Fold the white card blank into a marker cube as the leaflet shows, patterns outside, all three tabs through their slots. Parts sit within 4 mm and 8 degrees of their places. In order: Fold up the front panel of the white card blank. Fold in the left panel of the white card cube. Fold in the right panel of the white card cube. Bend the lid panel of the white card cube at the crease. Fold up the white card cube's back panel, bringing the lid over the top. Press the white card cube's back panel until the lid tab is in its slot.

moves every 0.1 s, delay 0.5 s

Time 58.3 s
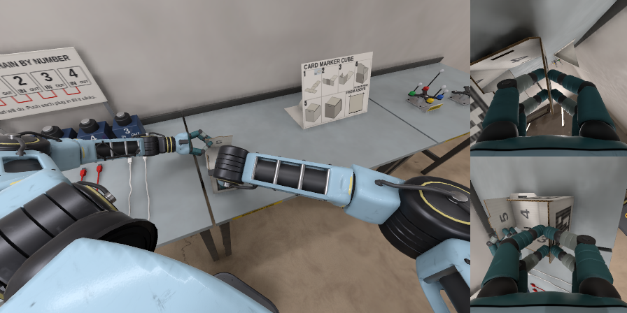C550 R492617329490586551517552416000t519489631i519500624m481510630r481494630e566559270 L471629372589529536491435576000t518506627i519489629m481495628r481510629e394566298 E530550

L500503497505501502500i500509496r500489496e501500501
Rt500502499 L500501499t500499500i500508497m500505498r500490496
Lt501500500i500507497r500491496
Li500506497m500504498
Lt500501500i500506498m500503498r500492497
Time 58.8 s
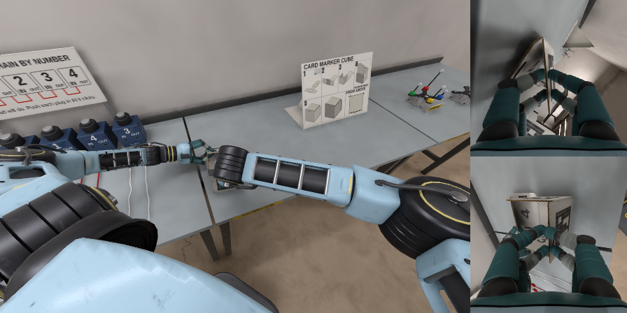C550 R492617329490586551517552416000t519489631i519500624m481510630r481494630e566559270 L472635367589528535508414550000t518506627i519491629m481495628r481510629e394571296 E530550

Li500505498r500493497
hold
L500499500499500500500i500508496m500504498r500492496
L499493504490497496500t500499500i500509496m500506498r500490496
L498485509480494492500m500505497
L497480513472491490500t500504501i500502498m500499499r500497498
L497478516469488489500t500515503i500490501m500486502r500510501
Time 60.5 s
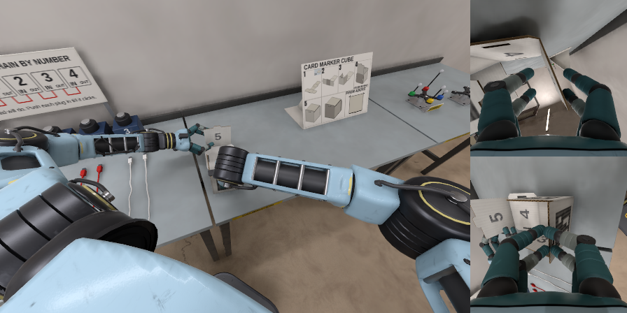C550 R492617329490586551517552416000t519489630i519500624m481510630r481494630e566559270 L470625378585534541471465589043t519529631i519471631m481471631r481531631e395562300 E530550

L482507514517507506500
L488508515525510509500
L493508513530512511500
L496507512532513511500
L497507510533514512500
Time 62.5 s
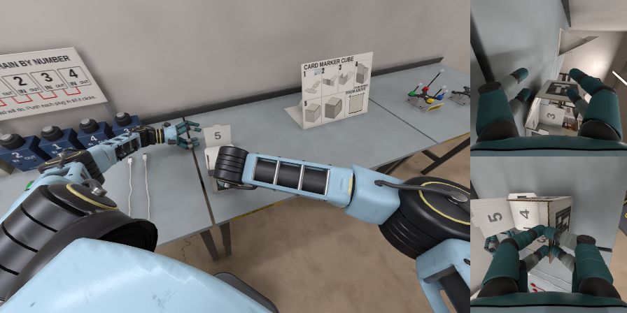C550 R492617329490586551517552416000t519489630i519500624m481510630r481494630e566559270 L455633390590526534523403511060t519538631i519462631m481462631r481538631e407583304 E530550

L527504493499504499500i500496500r500504500
L532504499499503500500
L533503500t500501500
L530503497t500502500i500499500m500498500r500502500
L522501491
L514499486
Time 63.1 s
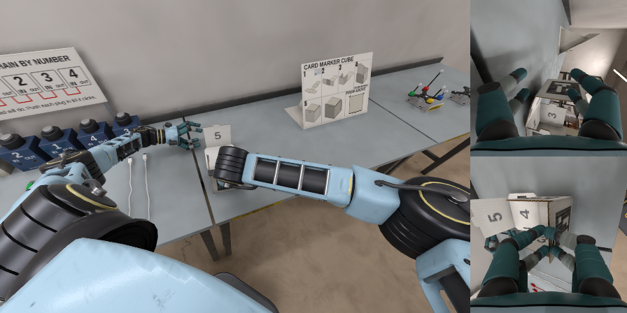C550 R492617329490586551517552416000t519489630i519500624m481510630r481494630e566559270 L459633389591525532523403510067t519542631i519458631m481459631r481541631e408584304 E530550

L508495484501501500500i500499500
L505493483502502500500
Rt500501500 L504491484509501502500
L504491485515501503500t500499500i500501500m500502500r500499500
L503490486521500504500t500495500i500507500m500507500r500493500
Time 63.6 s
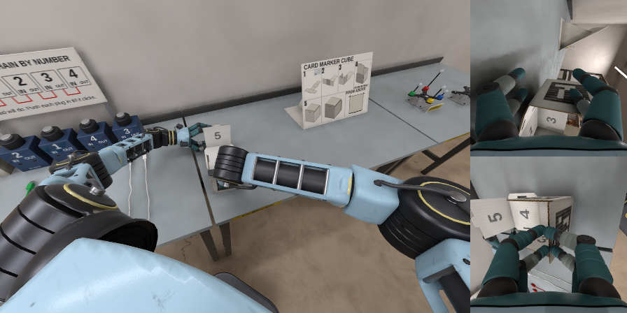C550 R491617329490586551517552416000t519489630i519500624m481510630r481494630e566559270 L470635388592526530524403510070t519544631i519457631m481457631r481543631e408585303 E530550

Rt500502499 L503489486524500505500t500491500i500513500m500514500r500487500e484493485
L503488486525499505500t500499500i500501500m500500501r500499500
L504487486524499505500t500499500i500501500m500501500r500499500
L505485486522504505500i500497500m500497500
L506485485519510504500t500499500
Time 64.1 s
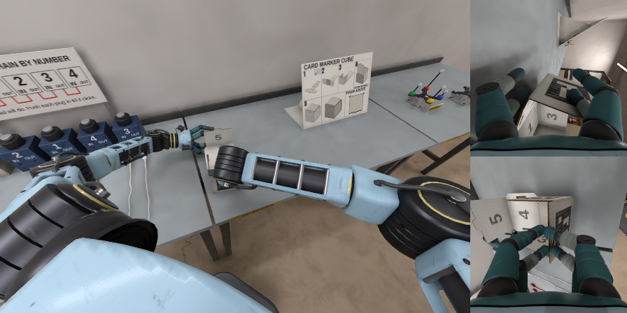C550 R491617329490586551517552416000t519488631i519500624m481510630r481494630e566559270 L472632382592525531526403500070t519543631i519457631m481457631r481543631e402582299 E530550

L507486487513517504500t500499500m500500499
L508488488509521504500t500495500i500505500m500505500r500495500
Rt500502499 L509489489507523505500t500495500
L509489487508523506500t500495500m500501500r500495500
L508489484512519507500i500504500m500505500r500495500
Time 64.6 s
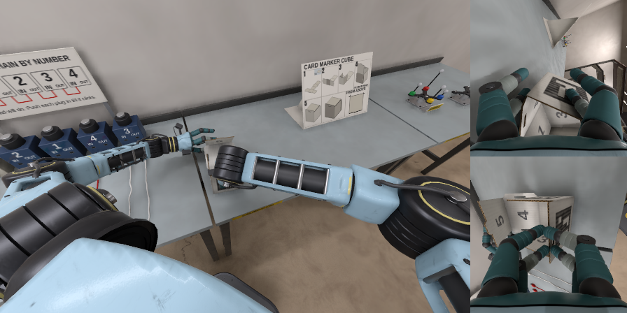C550 R492617329490586551517552416000t519488631i519500624m481510630r481494630e566559270 L473627377590520538533411470060t519539631i519462631m481462631r481538631e397580294 E530550

L508489481515515509500t500490498i500516497m500519497r500483497
L507490480517511509500t500483496i500528492m500531493r500472492
L507491480517509508500i500524492
L506492482516507507500t500507502i500490502m500494501r500510502
L505494484514506506500m500484503r500520504
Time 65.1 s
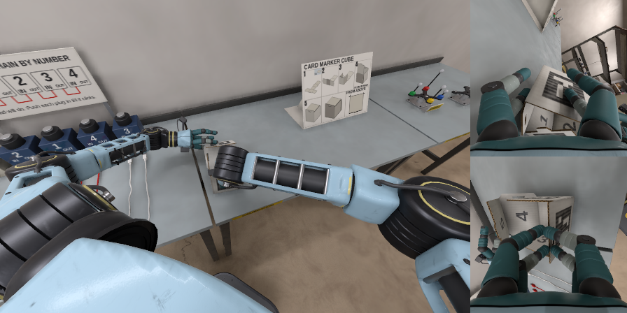C550 R492617329490586551517551416000t519488630i519500624m481510630r481494630e566559270 L476622372596522514527418449051t519534631i519466631m481462631r481534631e399578298 E530550

L504496488510504504500t500512503m500481503r500524504
Lm500486501r500517501
Lr500511501
Li500498500r500506500
Lm500503500r500502500
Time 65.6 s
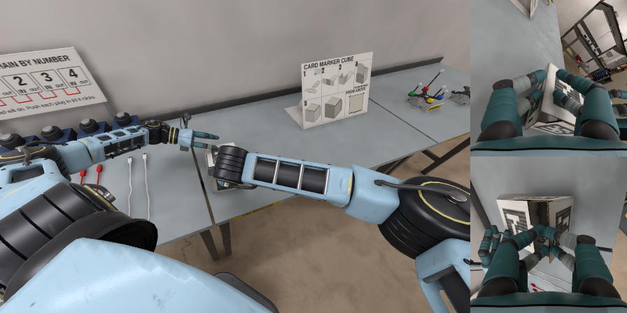C550 R491617329490586551517552416000t519488630i519500624m481510630r481494630e566559270 L479619365595531507527435429024t519524630i519483628m481478629r481520629e395570298 E530550

Lm500506500r500499500
Lm500507500r500496500
Lm500507500r500494500
Lm500507500r500493500
Lr500493500
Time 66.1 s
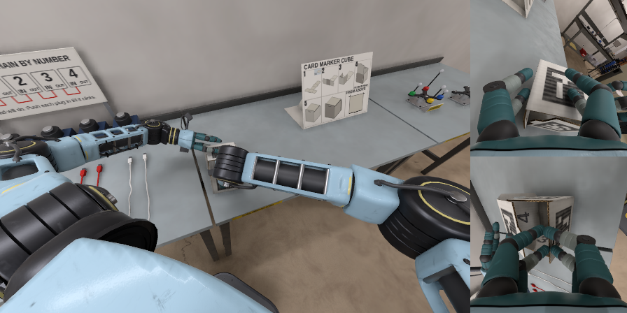C550 R491617329490586551517552416000t519488630i519500624m481510630r481494630e566559270 L480618363594533507526441424047t519532631i519469631m481461631r481541632e395568298 E530550

Lm500506499r500493499
Lr500494499
Lm500505499r500494499
hold
L501499498502500501500
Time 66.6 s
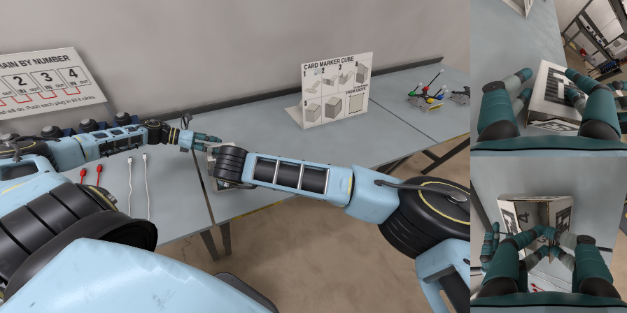C550 R491617329490586551517552416000t519488630i519500624m481510630r481494630e566559270 L480618363594533507526441424047t519532631i519468631m481466632r481537632e395568298 E530550

L502498493507502504500
L504497486513503507500e494480499
L505496482515504507500e492481495
L505497481514504506500e492489491
L504497486510503504500
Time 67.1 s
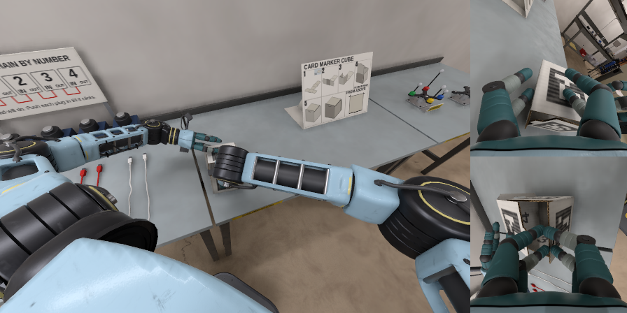C550 R491617329490586551517552416000t519488630i519500624m481510630r481494630e566559270 L480618363594533507526441424047t519532631i519468631m481468631r481531631e395568298 E530550

Lr500499500
hold
hold
Lm500503500
Lr500500501
